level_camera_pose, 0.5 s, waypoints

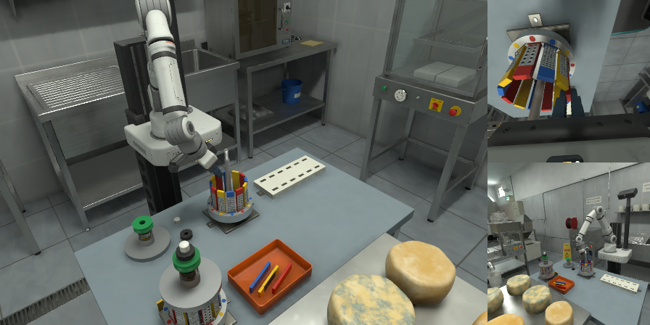R -108 635 927, 40 86 31, -61 0 79, 7. Base. Camera 777, -2 54 84, 100 4 0
R473659482540586531439500579007 B500500500

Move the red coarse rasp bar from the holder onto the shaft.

R473660482540586531439500579000
